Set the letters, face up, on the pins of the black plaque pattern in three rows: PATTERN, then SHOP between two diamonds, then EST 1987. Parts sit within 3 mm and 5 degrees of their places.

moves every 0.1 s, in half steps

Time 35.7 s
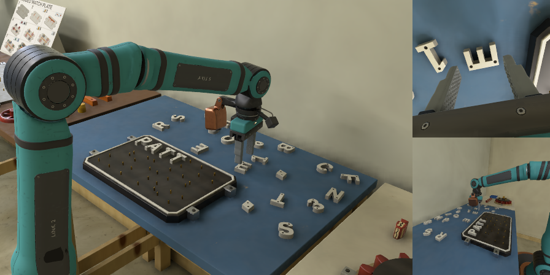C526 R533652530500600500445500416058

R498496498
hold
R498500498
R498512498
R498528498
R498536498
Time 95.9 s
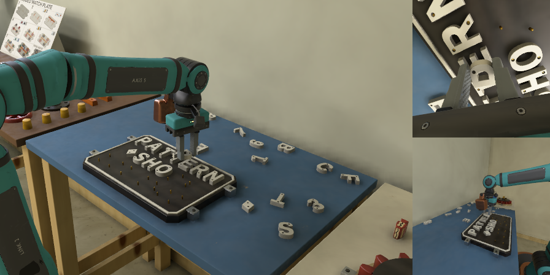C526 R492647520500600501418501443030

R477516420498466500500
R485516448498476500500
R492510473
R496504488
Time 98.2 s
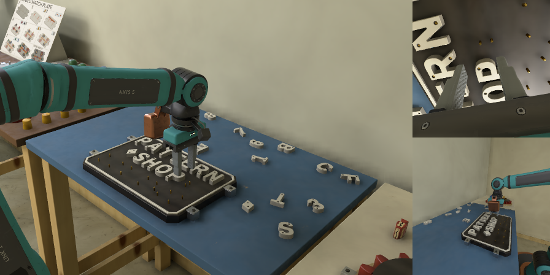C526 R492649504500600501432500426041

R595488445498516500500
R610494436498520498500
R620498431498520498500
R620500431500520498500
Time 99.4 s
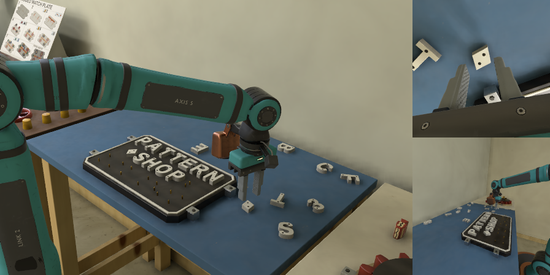C526 R532652481500600500417500444035

hold
hold
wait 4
R496512499
R495526497500502500500
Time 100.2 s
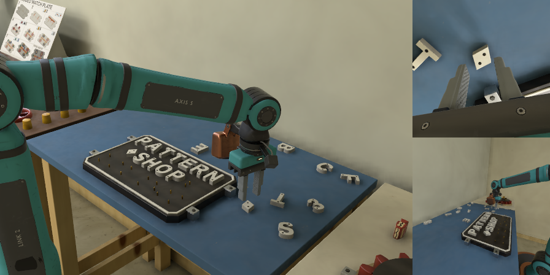C526 R532653482500600500417500444035

R495538497
R498536498
R498528498
R498516498
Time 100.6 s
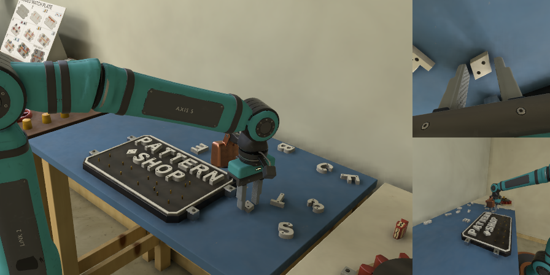C526 R532660481500600500417500444035

R498508498
hold
hold
R498498500502500500482
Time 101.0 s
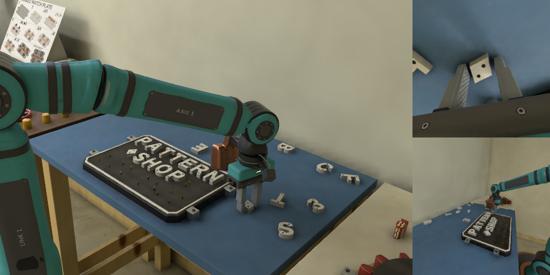C526 R532661481500600500417500444035

hold
hold
hold
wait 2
R498480498500500500490
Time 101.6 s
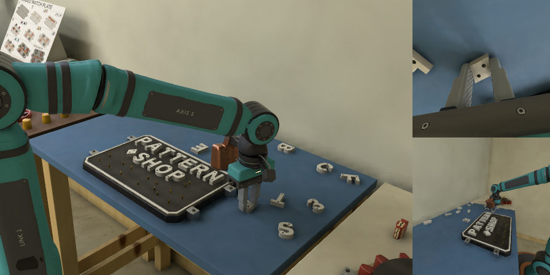C526 R532661481500600500417500445024

R496462499
R484442504500506500500
R469434510500514500500
R439440525500530500500
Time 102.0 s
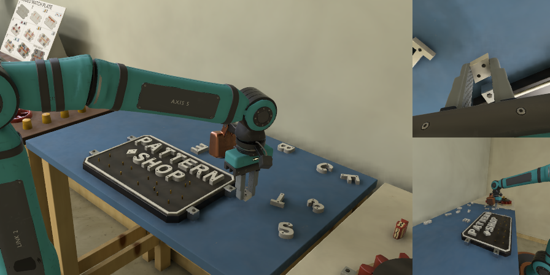C526 R530653482500600500415500447024

R410452537500546500500
R383472548500560500500
R370488554500566500500
R370502554502566500500
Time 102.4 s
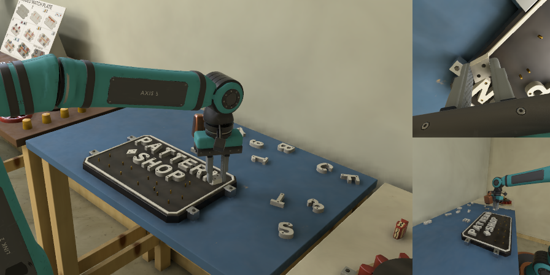C526 R508647491501600499401500484024

R383510548502558502500
R414516536502544502500
R443520524502530502500
R471514512
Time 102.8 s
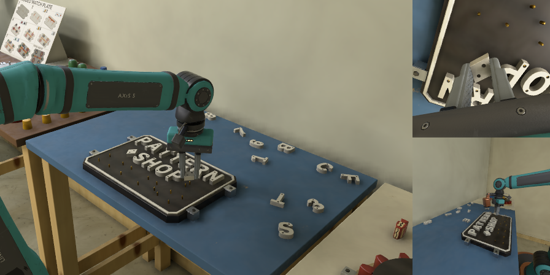C526 R495649497500600500400500508024

hold
R496500501500502500500
hold
R500498498
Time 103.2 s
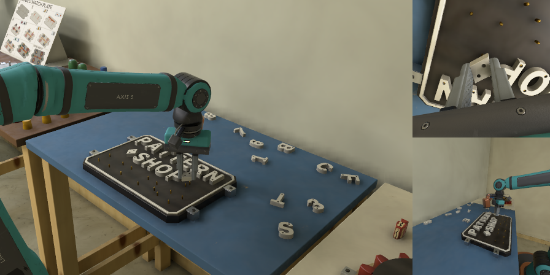C526 R493651498500600500401500511024

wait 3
R500498498
hold
hold
R502508498
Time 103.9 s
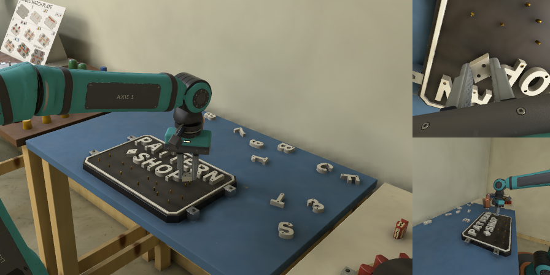C526 R493651498500600500401500511024

R502518498
R502524498
R500524498
R500518498
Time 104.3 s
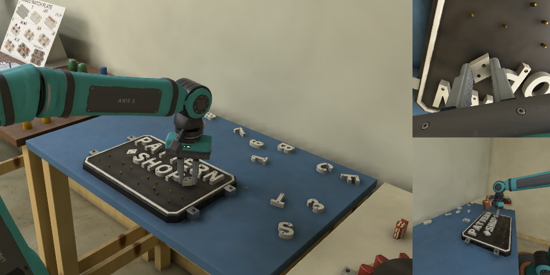C526 R493655498500600500401500511024

R500514498500500500511
hold
hold
hold
hold
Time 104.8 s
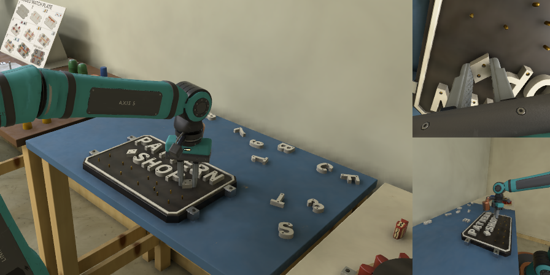C526 R493656498500600500401500511024

hold
hold
hold
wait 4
R498498500
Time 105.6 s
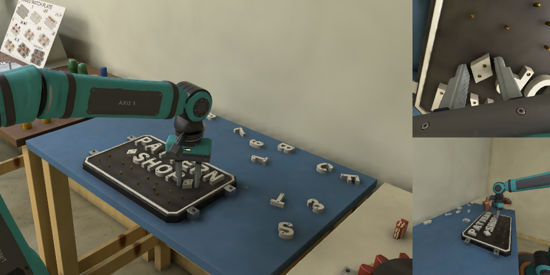C526 R494656498500600500401500512035

hold
hold
hold
R498484498
R498468500500498500500
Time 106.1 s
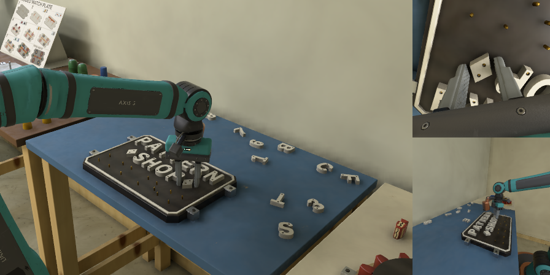C526 R493656498500600500401500512035

R499458510500494500500
R503460524500488500500
R507470552500478500500
R511478577500466500523
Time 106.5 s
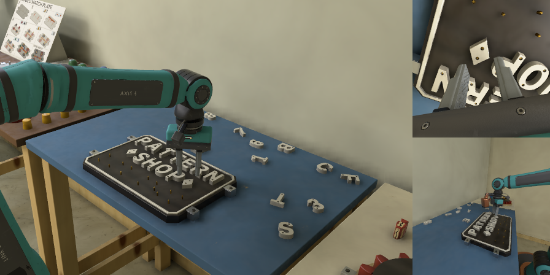C526 R494649501500600500400500507035

R512488603500456500500
R514494617500448500500
R515496627502444500500
R516498629502444500500
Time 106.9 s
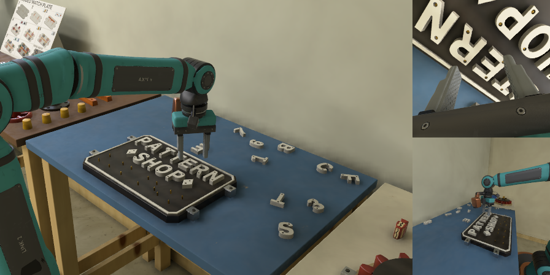C526 R496647520500600499402500479058

R516498629502444500500
R515500627500444500500
R514506617500448502500
R510516604500456502500
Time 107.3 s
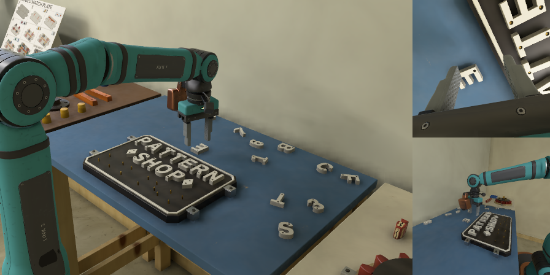C526 R499648546500600499418500443058

R508524576502468500500
R505526548502478500500
R501516522502488500500
R499506508
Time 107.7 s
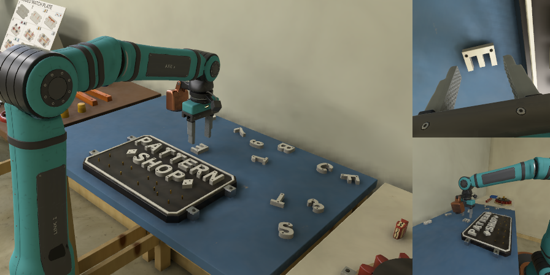C526 R501652556500600500428500431058

hold
hold
hold
R500512498
R500528498
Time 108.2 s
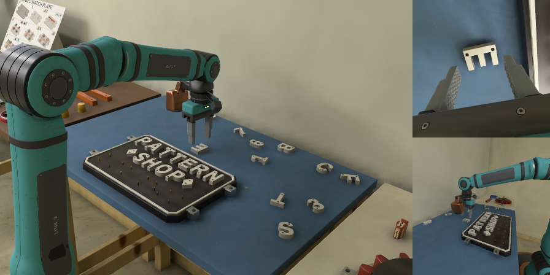C526 R501653557500600500429500430058

R500538498
R500538498
R500528498
R498518498
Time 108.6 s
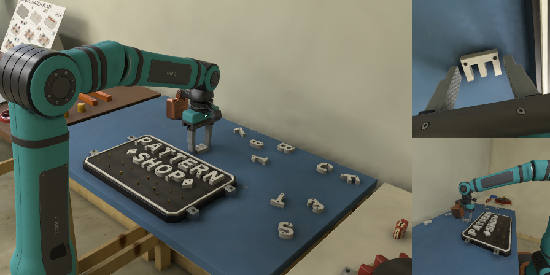C526 R501660557500600500429500430058

hold
R498502498
hold
R500498498500500500482
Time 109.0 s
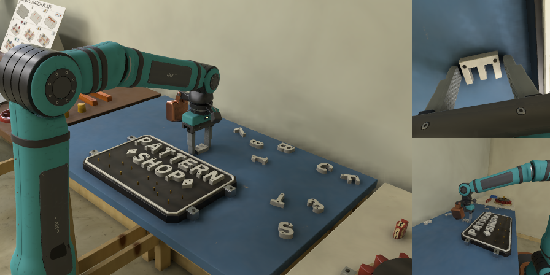C526 R501661557500600500429500430058

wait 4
R498498498500500500490
hold
hold
R498480500
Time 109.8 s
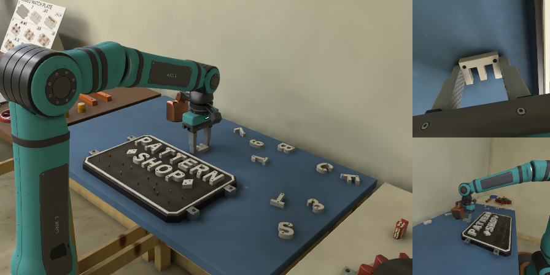C526 R501661557500600500429500430046

R498462498500502500500
R491442495500512500500
R481434491500526500500
R459440483500550500500
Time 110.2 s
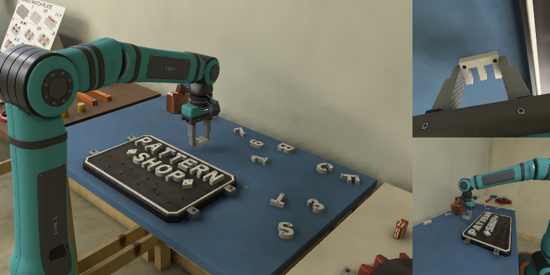C526 R500653556500600500424500435046

R442452476500574500500
R427472468500594500500
R416486463500608500500
R412496462500614500500
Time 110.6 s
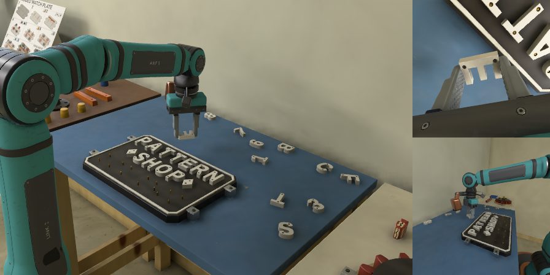C526 R488647551500600500401500483046

R410498462502616500500
R412498462502616500500
R410498460500616500500
R412498462500616500500
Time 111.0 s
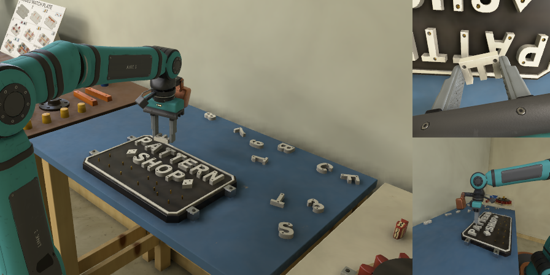C526 R472647544500600500415500553046

R414498463500614502500
R414498463500614502500
R416496463500612502500
R416498463500612500500
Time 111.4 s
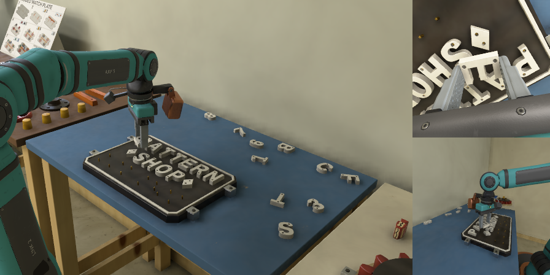C526 R457647538500600500471500596046

R416498463500612500500
R416500463500610502500
R420504464500604502500
R429510469500594502500
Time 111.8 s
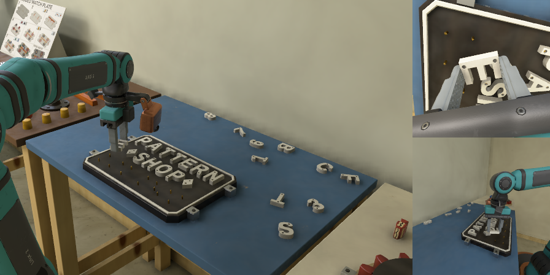C526 R442647531501600500538499593046

R448516477500570502500
R466516485500546502500
R483512492500524502500
hold
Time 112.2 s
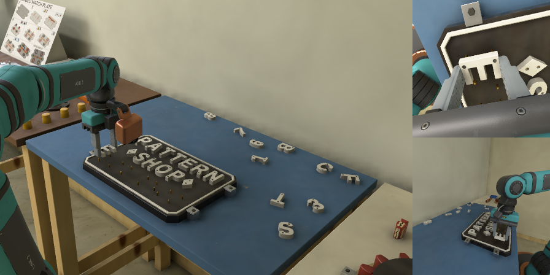C526 R434650528500600500567500574046

hold
hold
R502504498
R504510497
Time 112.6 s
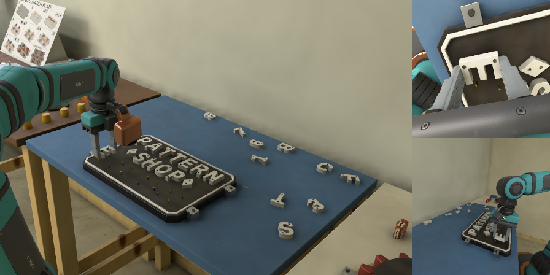C526 R434651528500600500568500573046

R502516498
R502518498
R500518498
R500514498
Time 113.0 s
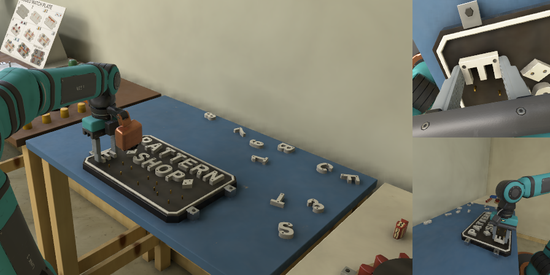C526 R435655528500600500568500573046

R500510498
R500508498500500498511
hold
hold
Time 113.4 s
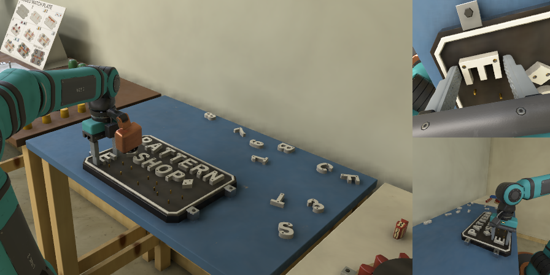C526 R435656528500600500568500573057

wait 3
R500482498
R500466500
R507456507
R519460520500502500500
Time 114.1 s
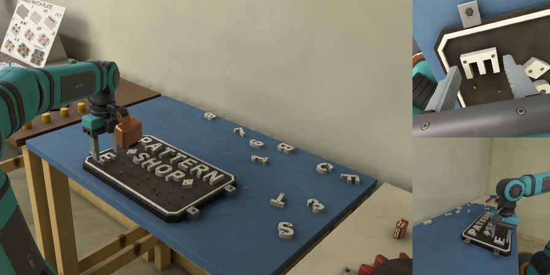C526 R435652528500600500568499573057

R538468543
R557478565500504500481
R576488586500506500500
R588494599500508500500
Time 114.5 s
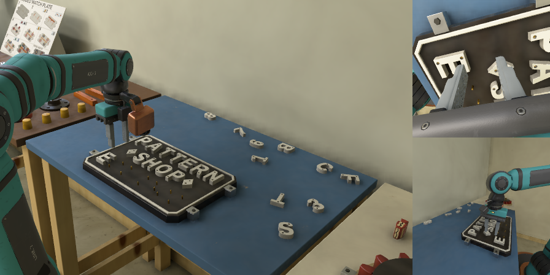C526 R444647539500600500570500572038

R593498606500508500500
R595498606500508500500
R595498606500508500500
R595498606502508498500
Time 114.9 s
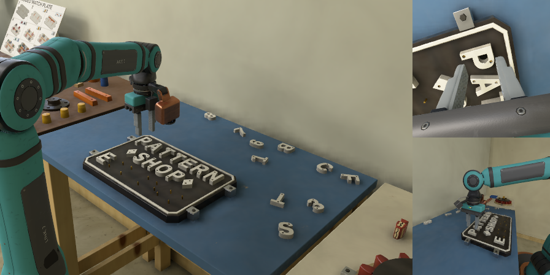C526 R461647559499600499573501568038

R595498606502508498500
R595498606502508498500
R596498608500508500500
R596498608500508500500
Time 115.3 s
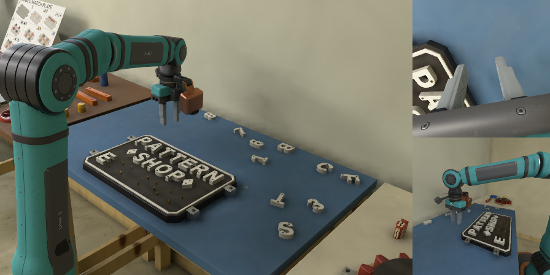C526 R479647578500600500576500565038

R596498608502508500500
R595498606502508498500
R593498606502506498500
R593500604500506500500
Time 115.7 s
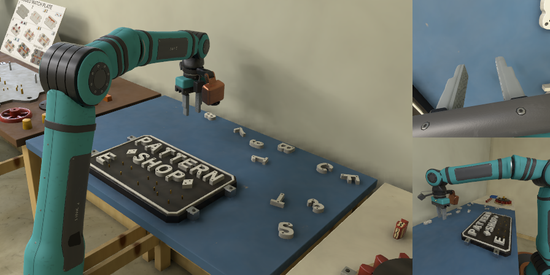C526 R496647598500600500579500561038

R586508597502506500500
R576516584502506500500
R555522563502506498500
R536524541
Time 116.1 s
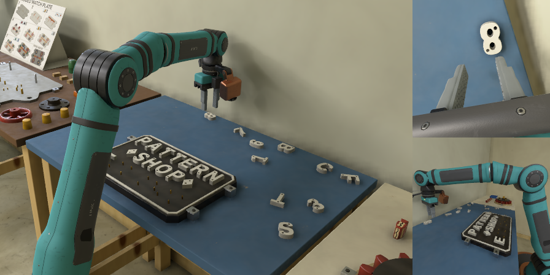C526 R510650614500600500581500558038

R515516520
hold
hold
R498498498
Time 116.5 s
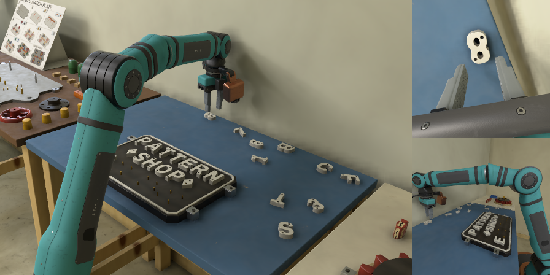C526 R512652617500600500582500557038

hold
R500500498
R500514498
R500528498
R498540500
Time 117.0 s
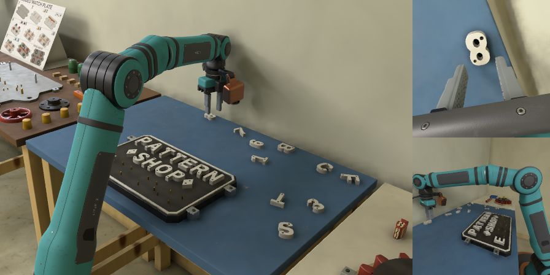C526 R513655617500600500582500557038

R498538500
R498528498
R498516498
hold
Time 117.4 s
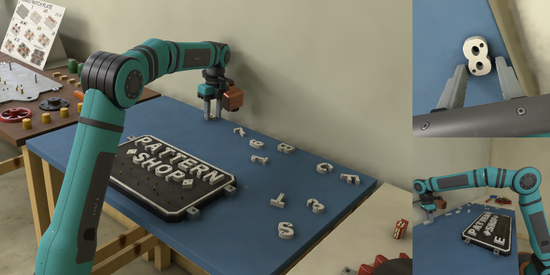C526 R513661617500600500582500557038

hold
hold
R500498498500500500482
hold
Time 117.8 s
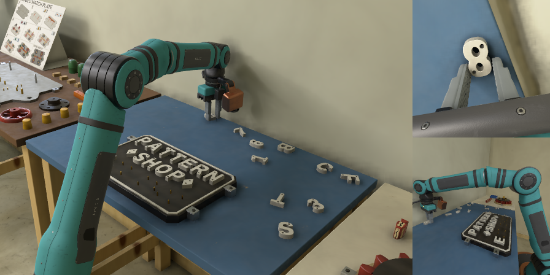C526 R512661617500600500582500557030

hold
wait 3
R498482498500500500490
R497464496
R494442487500496500500
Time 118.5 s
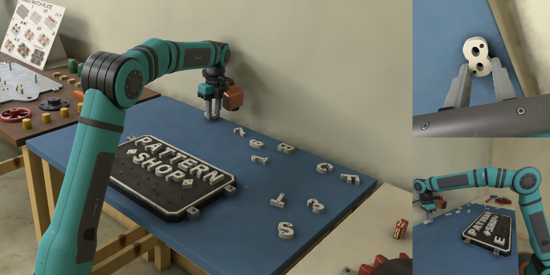C526 R513660617500600500582500557027

R492432471500488500500
R484438442500476500500
R478450412500466500500
R470470385500456500500
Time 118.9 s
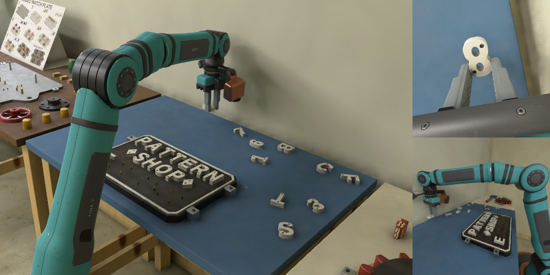C526 R510649608500600500574500567027

R468484369500450500500
R465496360500446500500
R464498358500444500500
R464498358498442500500
